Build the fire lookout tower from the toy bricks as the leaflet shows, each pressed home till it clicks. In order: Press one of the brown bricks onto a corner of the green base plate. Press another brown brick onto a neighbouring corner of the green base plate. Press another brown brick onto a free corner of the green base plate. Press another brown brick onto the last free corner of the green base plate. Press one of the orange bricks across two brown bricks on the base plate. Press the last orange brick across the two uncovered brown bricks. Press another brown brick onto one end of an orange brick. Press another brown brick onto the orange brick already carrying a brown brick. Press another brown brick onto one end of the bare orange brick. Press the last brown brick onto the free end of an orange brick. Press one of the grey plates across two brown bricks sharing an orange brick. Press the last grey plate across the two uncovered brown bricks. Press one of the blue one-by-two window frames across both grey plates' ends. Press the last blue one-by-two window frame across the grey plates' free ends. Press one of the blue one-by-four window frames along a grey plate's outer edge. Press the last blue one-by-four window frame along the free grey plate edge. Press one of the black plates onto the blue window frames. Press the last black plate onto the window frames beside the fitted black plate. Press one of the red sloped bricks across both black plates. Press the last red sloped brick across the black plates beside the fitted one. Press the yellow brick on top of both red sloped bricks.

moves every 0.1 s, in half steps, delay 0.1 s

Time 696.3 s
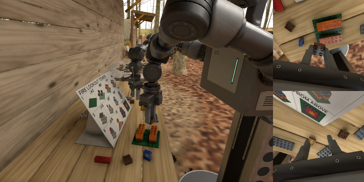C520 R496596491500600500447500585050e530505536 L513584395500600500558500581030e523484342

R490500612502530501500e548500551 L517520542502482501500
R491500610502530501500e547502547 L517520540500482500500
R490500612502530501500e544506542 L518520539500480500500
R490500612500530500500e538508534 L516520538500480500500
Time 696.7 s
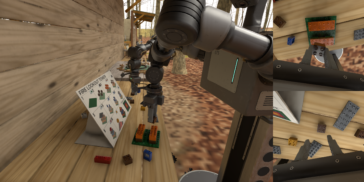C520 R494596514500600500467500594050e540506548 L517588404500600500547500588030e522487351

R490500612500530500500e533506528 L515522536500482500500
R491504610502530501500 L514524531500482500500
R490506605502530501500 L509524526502482501500
R492512598502530501500 L507526519502480501500
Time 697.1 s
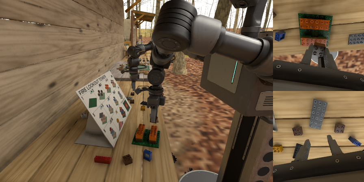C520 R492597537500600500487500599050e547508554 L520593411500600500535500594030e521492358

R493520581502528501500 L505528512500482500500
R495532553502522501500 L505530506500486500500
R496534528500514500500 L501526502500490500500
hold
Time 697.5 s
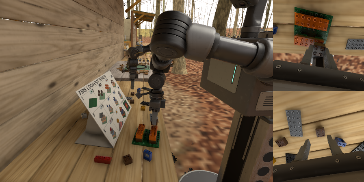C520 R491601554500600500507500600050e548511555 L521598414500600500523500597030e520497361

L500504500
R502498499502500501500
hold
hold
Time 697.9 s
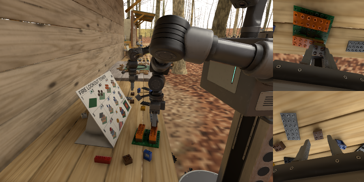C520 R491603555500600500509500600050e547512555 L521600414500600500521500598030e520499362

R501528498500502500500 L501500498
R502552499 L501500496
R502558499 L501504496
R502546501 L501506498
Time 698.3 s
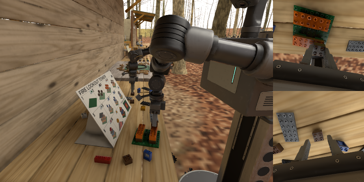C520 R491608555500600500510500599050e547515554 L521600414500600500521500598030e520499361

R500526500 L500510500
R500508500 L500510500
L499508498
hold
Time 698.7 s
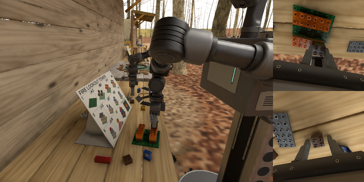C520 R491615555500600500510500599050e546518554 L521602414500600500521500598030e519500361

L501502498
L504502499
L504502501
L501502502
